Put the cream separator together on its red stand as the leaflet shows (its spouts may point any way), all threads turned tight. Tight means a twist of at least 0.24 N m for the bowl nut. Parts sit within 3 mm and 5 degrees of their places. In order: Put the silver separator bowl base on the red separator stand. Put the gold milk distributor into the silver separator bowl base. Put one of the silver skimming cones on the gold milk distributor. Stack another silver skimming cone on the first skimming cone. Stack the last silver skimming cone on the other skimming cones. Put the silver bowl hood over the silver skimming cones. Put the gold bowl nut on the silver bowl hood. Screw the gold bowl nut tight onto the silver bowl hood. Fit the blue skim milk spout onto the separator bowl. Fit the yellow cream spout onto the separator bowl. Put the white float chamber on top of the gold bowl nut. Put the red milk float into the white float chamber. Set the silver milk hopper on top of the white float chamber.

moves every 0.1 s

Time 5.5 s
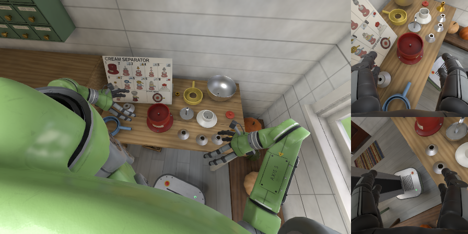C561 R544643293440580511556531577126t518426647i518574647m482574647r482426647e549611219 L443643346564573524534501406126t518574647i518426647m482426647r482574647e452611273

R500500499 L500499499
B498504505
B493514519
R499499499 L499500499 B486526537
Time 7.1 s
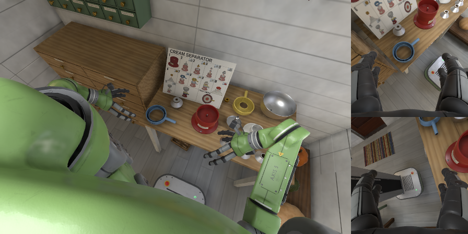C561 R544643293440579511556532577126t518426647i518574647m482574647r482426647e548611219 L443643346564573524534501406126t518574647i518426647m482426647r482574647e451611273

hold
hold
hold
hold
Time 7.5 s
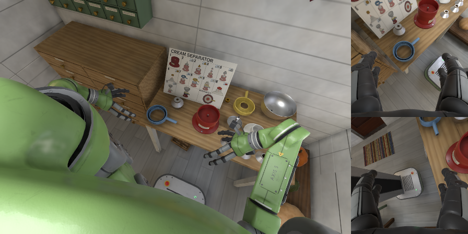C561 R544643293440580511556531577126t518426647i518574647m482574647r482426647e549611219 L443643346564573524534501406126t518574647i518426647m482426647r482574647e452611273

hold
R506500506503496497500t500505500i500495500m500495500r500505500
R512500513507492493500t500510500i500490500m500490500r500510500e506505513 Le500499500
R517500518511489490500t500512500i500489500m500489500r500511500
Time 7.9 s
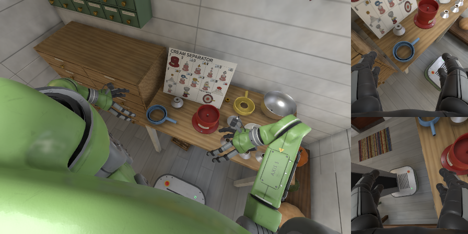C561 R547643297445582512551523583117t518433647i518566647m482566647r482434647e550611222 L443642346564573524534501406126t518574647i518426647m482426647r482574647e452610273

R519500521513486488500t500510500i500489500m500489500r500511500
R520499521514484486500t500507500i500489500m500489500r500511500
R520500520514483485500t500505500i500489500m500489500r500511500
R519500519513483485500t500505500i500489500m500489500r500511500
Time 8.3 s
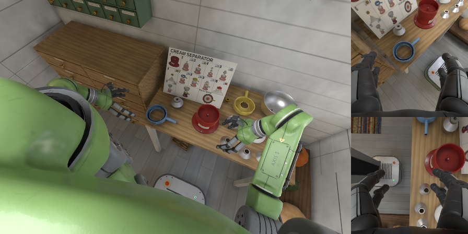C561 R556643306458589517532497595095t518443647i518554647m482554647r482446647e553612228 L443642346564573524534501406126t518574647i518426647m482426647r482574647e452610273

R517500518513482485500t500506500i500489500m500489500r500511500
R516500517513482484500t500507500i500489500m500489500r500511500
R516500517512482484500t500508500i500489500m500489500r500511500
R516500517511482484500t500509500i500489500m500489500r500511500
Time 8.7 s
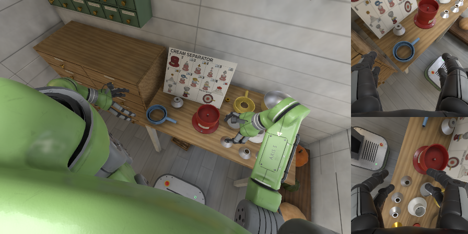C561 R563643314474594523503477597073t518451647i518541647m482541647r482459647e554612232 L443642346564573524534501406126t518574647i518426647m482426647r482574647e452610273

R516501516511482483500t500509500i500488500m500488500r500512500
R516500516510482483500t500509500i500489500m500489500r500511500
R515500515510482483500t500508500i500494500m500494500r500506500
R515501515509482483500t500511500i500495500m500495500r500505500
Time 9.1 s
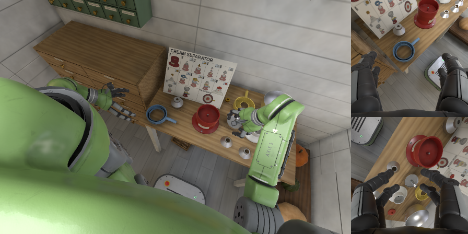C561 R570644321489594532471467590052t518462647i518530647m482530647r482470647e554613234 L443642346564573524534501406126t518574647i518426647m482426647r482574647e452610273

R516501516509482482500t500505499i500498499m500498499r500502499
R516501516508482482500t500509498i500484496m500484496r500516496
R516500516508482481500t500502500i500499500m500499500r500501500
R517501517507482481500t500505500i500494499m500494499r500506499
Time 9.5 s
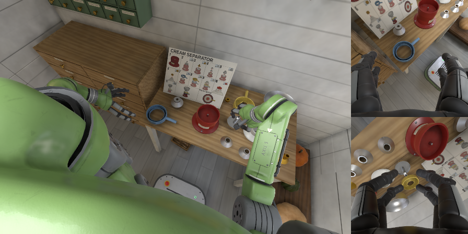C561 R578644329504591541440470574036t518470646i518522646m482522646r482478646e554615234 L443642346564573524534501406126t518574647i518426647m482426647r482574647e452610273

R517501518506482481500t500502501i500507502m500507502r500493502
R518501519506483481500
R519501519506483480500i500505501m500505501r500495501
R520502519505484481500
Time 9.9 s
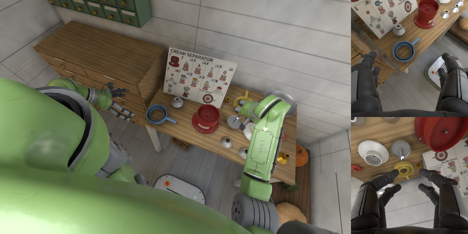C561 R586645338517585550417485553039t518472647i518527647m482527647r482473647e555617236 L443642346564573524534501406126t518574647i518426647m482426647r482574647e452610273

R519503519504486483500
R516502516503490486500
R513502512503493490500
R507502506502496494500
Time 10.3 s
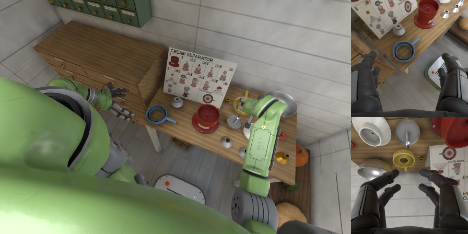C561 R592646345524579556409499541040t518472647i518528647m482528647r482472647e556619239 L443642346564573524534501406126t518574647i518426647m482426647r482574647e452609273

R503500501
hold
hold
hold
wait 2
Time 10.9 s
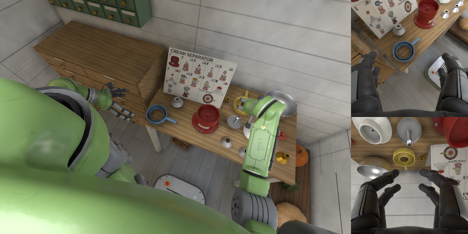C561 R592646345525579556409500540040t518472647i518528647m482528647r482472647e556619239 L443642346564573524534501406126t518574647i518426647m482426647r482574647e452610273

R500499498
hold
hold
hold
R500500499 L500500499
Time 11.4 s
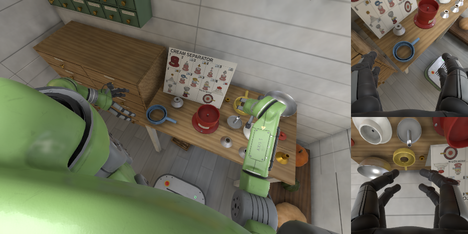C561 R592646345525579557409500540040t518472647i518528647m482528647r482472647e556619239 L443642346564573524534501406126t518574647i518426647m482426647r482574647e452609273

R500504499e501508502 L500504499
R500511499e501516502 L500510499
R500519499 L500518499
R501523499e500520499 L500524499e500522500
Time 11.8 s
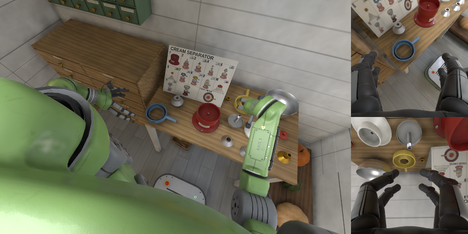C561 R592646345525579556409500540040t518472647i518528647m482528647r482472647e556620239 L443642346564573524534501406126t518574647i518426647m482426647r482574647e452610273

R500524498e500524500 L500525498e500525500
R500524498e500527501 L501524498e500526500
R500522499e500524501 L500522499e500524500
R500522499e500523501 L500522499e500523500
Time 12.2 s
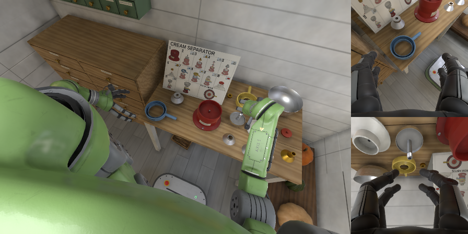C561 R592648345525579556409500540040t518472647i518528647m482528647r482472647e556621239 L443644346564573524534501406126t518574647i518426647m482426647r482574647e452611273

R500521499e500522501 L500521499e500522500
R500520499e500522501 L500521499e500522500
R500518499e501521502 L500518499e500520500
R500511499e501515502 L500510499e500514500
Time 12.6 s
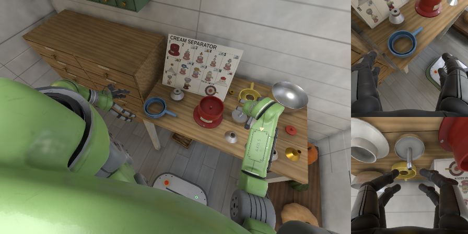C561 R592648345525579556409500540040t518472647i518528647m482528647r482472647e556622239 L443644346564573524534501406126t518574647i518426647m482426647r482574647e452611273

hold
hold
hold
hold
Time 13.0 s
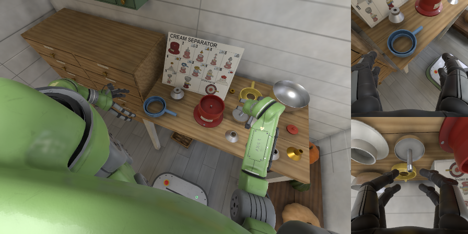C561 R592647345525579557409500540040t518472647i518528647m482528647r482472647e556621239 L443643346564573524534501406126t518574647i518426647m482426647r482574647e452611273

hold
R502508504 L501500499t500495500i500505500m500505500r500495500
R504515508 Lt500489500i500511500m500511500r500489500
R505519510 Lt500488500i500512500m500512500r500488500
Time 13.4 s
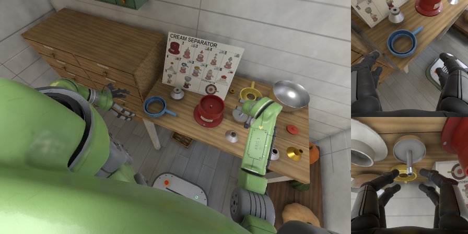C561 R593651347525579556409500541040t518472647i518528647m482528647r482472647e556622240 L443643346564573524534501406117t518566647i518434647m482434647r482566647e452611273

R505518511 Lt500490500i500511500m500511500r500489500
R504516510500500500500 Lt500493500i500511500m500511500r500489500
R504513508 Lt500495500i500511500m500511500r500489500
R502507504 Lt500495500i500511500m500511500r500489500
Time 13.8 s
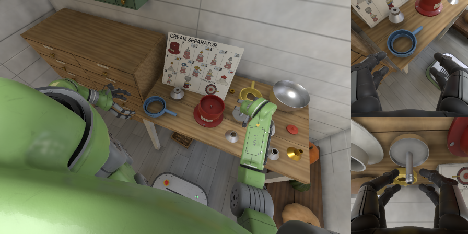C561 R595658351525579556409500540040t518472647i518528647m482528647r482472647e557623244 L443643346564573524534501406094t518557647i518447647m482447647r482553647e452611273

Lt500494500i500511500m500511500r500489500
R500500499 Lt500493500i500511500m500511500r500489500
Lt500492500i500511500m500511500r500489500
Lt500491500i500512500m500512500r500488500
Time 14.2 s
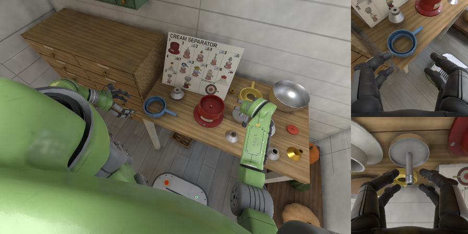C561 R595658352525579556409500540040t518472647i518528647m482528647r482472647e557624244 L443643346564573524534501406073t518548647i518459647m482459647r482541647e452611273

Lt500491500i500511500m500511500r500489500
L500499499t500491500i500505500m500505500r500495500
L500499498t500491500i500504500m500504500r500496500
Lt500497500
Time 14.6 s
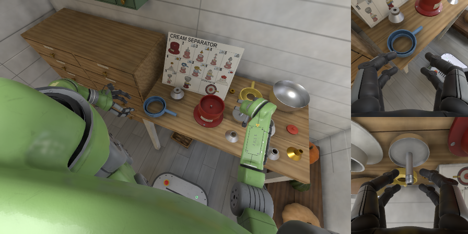C561 R595658352525579556409500540040t518472647i518528647m482528647r482472647e557624244 L443643346564573524534501406054t518537647i518467647m482467647r482533647e452611273

Lt500492498i500516496m500516496r500484496
L500499499t500498500i500501500m500501500r500499500
Lt500497500i500502500m500502500r500498500
Rt500506500i500494500m500494500r500506500 Lt500498501i500493502m500493502r500507502
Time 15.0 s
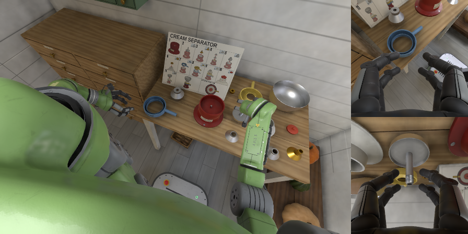C561 R595658352525579556409500540040t518472647i518528647m482528647r482472647e557624244 L443643346564573524534501406046t518534647i518472646m482472646r482528646e452611273

Rt500511500i500488500m500488500r500512500
Rt500512500i500487500m500487500r500513500 Lt500498500i500497500m500497500r500503500
Rt500509500
Rt500509497i500487495m500487495r500513495
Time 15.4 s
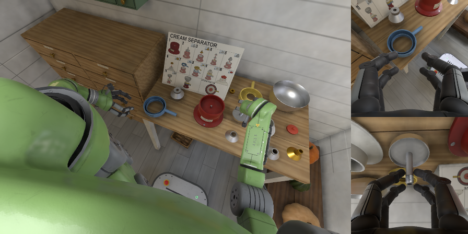C561 R595658352525579556409500540015t518485647i518516647m482515647r482485647e557624244 L443643346564573524534501406047t518532647i518469647m482469647r482531647e452611273

Rt500502500i500497500m500497500r500503500
Rt500505498i500492497m500493497r500507497
Rt500516493i500478490m500482492r500518492
Rt500526486i500464478m500468480r500532480
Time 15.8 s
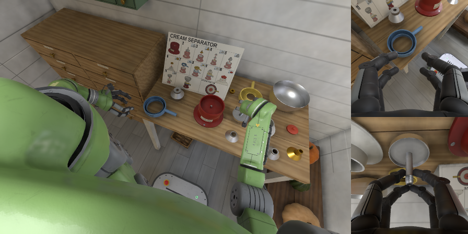C561 R595658352525579556409500540010t518487646i518513646m482506643r482494643e557624244 L443643346564573524534501406047t518531647i518469647m482469647r482531647e452611273

Rt500527485i500463477m500470481r500530481
R500492499500499500500t500524487i500465479m500474484r500526484
R499480499t500522489i500467482m500476486r500524486
R494466500500498500500t500521489i500469483m500478487r500522487
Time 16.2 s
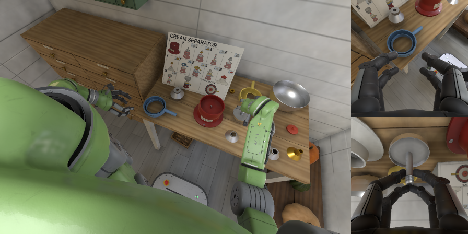C561 R595653351524579556408500540009t519488646i518513646m482505643r482495643e557623244 L443643346564573524534501406047t518531647i518469647m482469647r482531647e452611273

R486456500500496500500t500520490i500470484m500480488r500520488
R478452501500494500500t500519491i500472485m500481489r500519489
R472452502500492500500t500518491i500472486m500481490r500519490
R466454503500491500500i500473486m500482490r500518490
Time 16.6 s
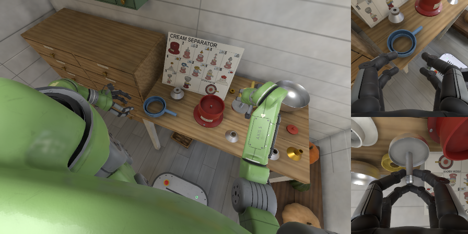C561 R585634353519579559405500531010t519488646i518513646m482505643r482495643e557618247 L443643346564573524534501406047t518531647i518469647m482469647r482531647e452611273

R461458504500491500500t500518492i500474487
R454468505500491501500t500517492m500483491r500517491
R449479505499491501500
R449493505499492500500e489493503 Le500501500
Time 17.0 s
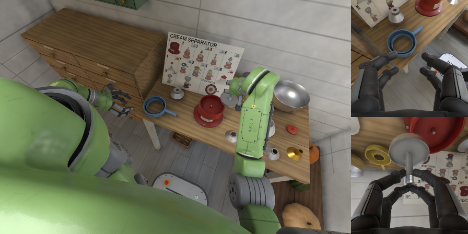C561 R565623355512579560402500519010t519487646i518513646m482505643r482495643e554613251 L443643346564573524534501406047t518531647i518469647m482469647r482531647e452611273

R454505504500493500500i500475488m500484491r500516491
R463514502500494501500
R474516501500496501500
R485512500t500516492i500476488m500485492r500515492
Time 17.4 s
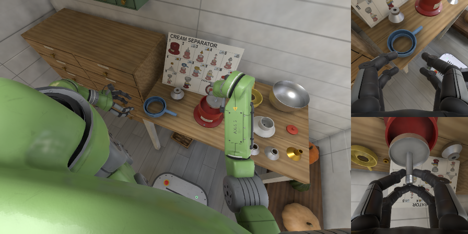C561 R551629357508579560401500512010t519487646i518513646m482505643r482495643e550614250 L443644346564573524534501406047t518531647i518469647m482469647r482531647e452612273

R494505499501499500500
R499500499t500516493
hold
hold
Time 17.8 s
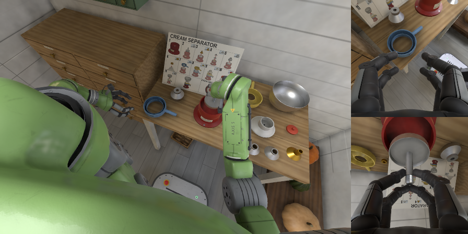C561 R550630357507579561401500511010t519487646i518513646m482505643r482495643e550615250 L443644346564573524534501406047t518531647i518469647m482469647r482531647e452612273

hold
hold
R501498498i500477489m500486493r500514493
hold
hold
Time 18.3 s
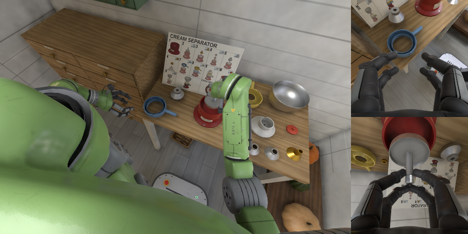C561 R550630357507579561401500511010t519487646i518513646m482505643r482495643e550615249 L443644346564573524534501406047t518531647i518469647m482469647r482531647e452612273

Rt499515493i501478490
hold
Ri501479490m500487493r500513493
R500501498t500514494m500487494r500513494
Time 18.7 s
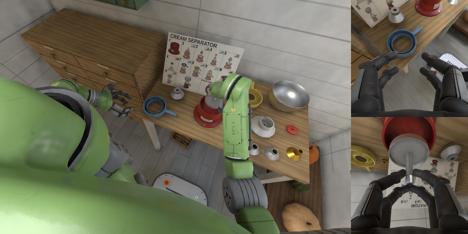C561 R550630357507579561401500511010t518487646i518513646m482505643r482495643e550615249 L443644346564573524534501406047t518531647i518469647m482469647r482531647e452612273

R500503498
R500505498500500499500
R501505497
R501505497500500499500i501480491m500488494r500512494
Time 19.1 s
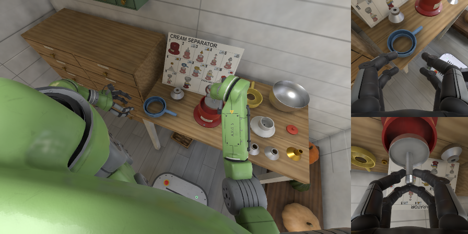C561 R550632356508579561401501511010t518487646i518513646m482506644r482495644e550616249 L443644346564573524534501406047t518531647i518469647m482469647r482531647e452612273

R500505498
R500505499t500513494m500489494r500511494
R500504499i501481492
R501504498m500489495r500511495
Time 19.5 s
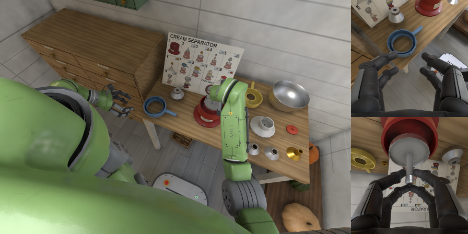C561 R550635356508579561401502511010t518487646i518513646m482506644r482494644e550617248 L443644346564573524534501406047t518531647i518469647m482469647r482531647e452612273

R500505498
R501505498t500514494i500480491m500488494r500512494
R500505499
R501506499
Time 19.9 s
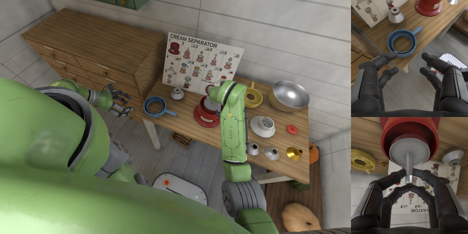C561 R550636356508579561401502511010t518487646i518513646m482506644r482494644e550618247 L443644346564573524534501406047t518531647i518469647m482469647r482531647e452612273

R500508499
R501499499
hold
hold
